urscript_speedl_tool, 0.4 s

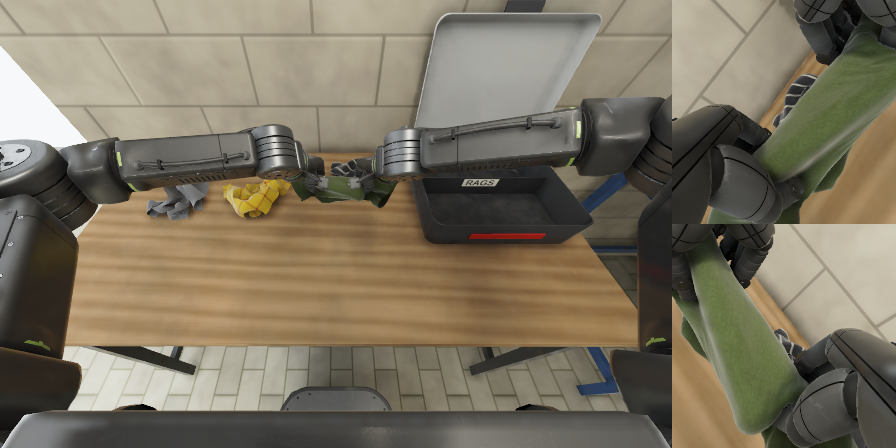R 65 408 415, -2 100 5, -28 -6 96, 1, tips 15 37 102, 16 54 104, 4 48 104, -10 49 102, -23 50 92. L -48 408 420, 1 100 5, -34 5 -94, 1, tips 15 -36 101, 17 -51 104, 4 -49 103, -11 -48 103, -23 -48 92. Base. Head 0 52. Camera 600, 0 79 61, 100 0 0

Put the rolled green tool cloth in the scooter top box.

speedl(in_tool([0.000, 0.000, 0.000, 0.00, 0.00, 0.00]), a=5) # right
rq_move(255) # right
set_thumb([0.000, 0.000, 0.000]) # right
set_index([0.000, 0.000, 0.000]) # right
set_middle([0.000, 0.000, 0.000]) # right
set_ring([0.000, 0.000, 0.000]) # right
set_little([0.000, 0.000, 0.000]) # right
speedl(in_tool([0.001, 0.000, 0.000, 0.00, 0.00, 0.00]), a=5) # left
rq_move(255) # left
set_thumb([0.000, 0.000, 0.000]) # left
set_index([0.000, 0.000, 0.000]) # left
set_middle([0.000, 0.000, 0.000]) # left
set_ring([0.000, 0.000, 0.000]) # left
set_little([0.000, 0.000, 0.000]) # left
set_base([0.008, -0.045, 0.000])
set_head([0.00, 0.00])
